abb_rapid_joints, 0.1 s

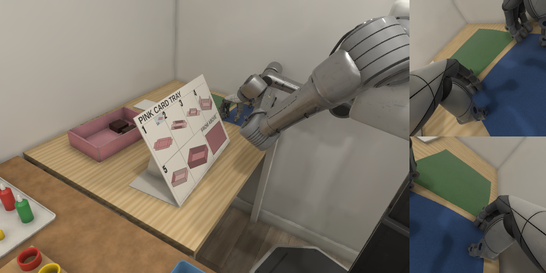R joints 23 18 -16 85 14 -65 15, 697 -264 16, 0 0 -100, 99 11 0, 37, tips 14 24 134, 25 78 135, 6 78 135, -11 78 131. L joints 38 0 -56 72 -2 -73 65, 646 -93 16, 1 0 -100, -100 4 -1, 37, tips 14 -24 134, 25 -77 135, 6 -78 135, -11 -77 131. Torso joints 837. Base. Camera -43 835 630, 57 -62 -54, -70 -71 7
T_ROB_R: MoveAbsJ [22.6,17.7,-16.1,84.7,14.0,-64.6,15.4], vmax, fine, tool0;
T_ROB_R: g_MoveTo 37.3;
T_ROB_R: Set_thumb [14.2,24.1,134.1];
T_ROB_R: Set_index [24.7,77.6,135.3];
T_ROB_R: Set_middle [6.4,77.5,135.2];
T_ROB_R: Set_ring [-11.4,78.0,131.0];
T_ROB_L: MoveAbsJ [38.1,0.3,-55.9,71.6,-2.0,-72.8,65.4], vmax, fine, tool0;
T_ROB_L: g_MoveTo 37.1;
T_ROB_L: Set_thumb [14.2,-24.2,133.9];
T_ROB_L: Set_index [25.0,-77.3,135.5];
T_ROB_L: Set_middle [6.4,-77.6,135.3];
T_ROB_L: Set_ring [-10.9,-76.7,131.5];
Set_torso [836.5];
Set_base [0.0,0.0,0.0];

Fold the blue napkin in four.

T_ROB_R: MoveAbsJ [22.6,17.7,-16.1,84.5,14.0,-64.5,15.4], vmax, fine, tool0;
T_ROB_R: g_MoveTo 16.9;
T_ROB_R: Set_thumb [15.2,41.1,130.1];
T_ROB_R: Set_index [23.7,68.6,133.3];
T_ROB_R: Set_middle [6.4,73.5,134.2];
T_ROB_R: Set_ring [-11.4,73.5,131.0];
T_ROB_L: MoveAbsJ [38.1,0.2,-55.9,71.3,-1.7,-72.8,65.3], vmax, fine, tool0;
T_ROB_L: g_MoveTo 17.2;
T_ROB_L: Set_thumb [15.2,-40.2,130.9];
T_ROB_L: Set_index [24.0,-67.3,133.5];
T_ROB_L: Set_middle [6.4,-72.6,134.3];
T_ROB_L: Set_ring [-10.9,-72.5,131.5];
Set_base [-0.1,0.0,0.0];
